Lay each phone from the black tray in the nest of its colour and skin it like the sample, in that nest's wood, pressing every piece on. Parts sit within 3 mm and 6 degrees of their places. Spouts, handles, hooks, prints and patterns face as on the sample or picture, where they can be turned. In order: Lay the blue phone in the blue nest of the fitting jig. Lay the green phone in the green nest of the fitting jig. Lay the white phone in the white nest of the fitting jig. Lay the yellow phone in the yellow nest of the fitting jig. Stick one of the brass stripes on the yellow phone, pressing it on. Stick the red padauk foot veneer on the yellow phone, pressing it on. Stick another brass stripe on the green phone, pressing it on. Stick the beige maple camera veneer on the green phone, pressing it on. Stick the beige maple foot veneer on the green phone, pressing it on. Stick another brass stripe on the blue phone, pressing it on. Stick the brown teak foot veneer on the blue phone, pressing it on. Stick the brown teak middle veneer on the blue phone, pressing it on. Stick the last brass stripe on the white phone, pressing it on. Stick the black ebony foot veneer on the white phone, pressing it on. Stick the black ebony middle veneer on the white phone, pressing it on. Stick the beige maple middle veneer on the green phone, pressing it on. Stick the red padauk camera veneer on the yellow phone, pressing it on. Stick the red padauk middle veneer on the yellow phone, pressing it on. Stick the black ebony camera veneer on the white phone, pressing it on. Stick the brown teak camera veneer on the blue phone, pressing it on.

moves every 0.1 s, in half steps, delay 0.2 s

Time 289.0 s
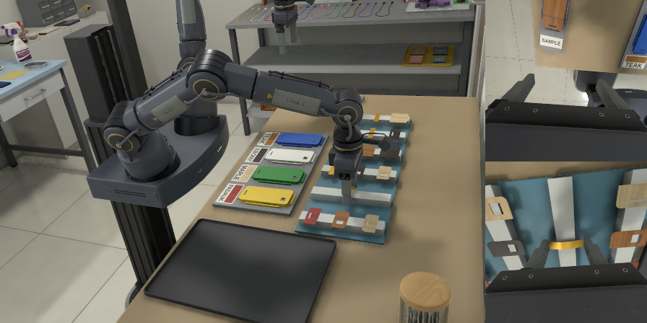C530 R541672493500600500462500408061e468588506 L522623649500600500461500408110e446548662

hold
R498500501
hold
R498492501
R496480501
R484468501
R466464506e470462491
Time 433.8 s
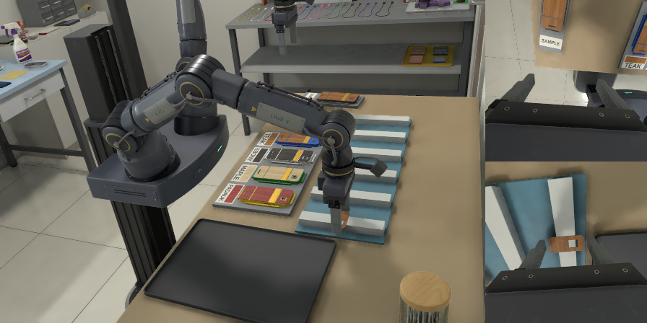C530 R531672469500600500461500408073e463588498 L522623648500600500462500408110e446549664

hold
hold
R498496501
R497490499500500500495
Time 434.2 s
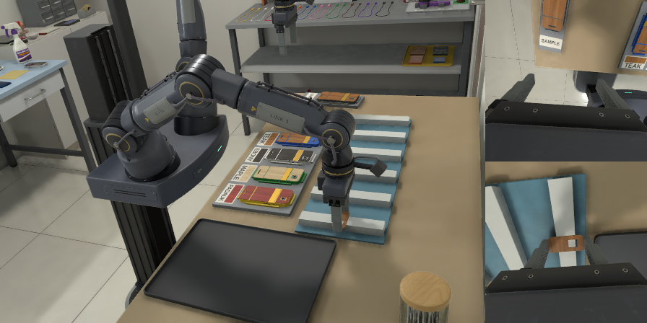C530 R531672469500600500461500408061e463588499 L522623648500600500462500408110e446549664

R497480502
R497470514
R498466533
R498472564
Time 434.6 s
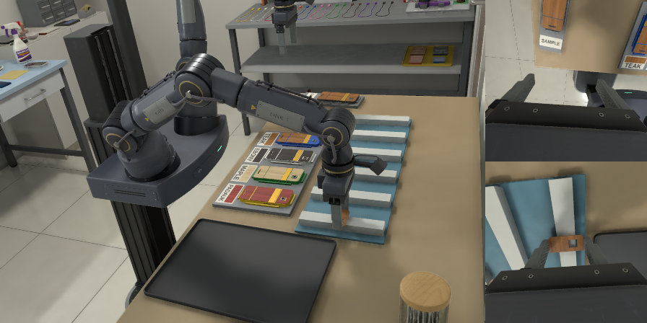C530 R531669469500600500461500408061e462586499 L522623648500600500462500408110e446549664

R498480590
R497490603
R497496606
R499498609
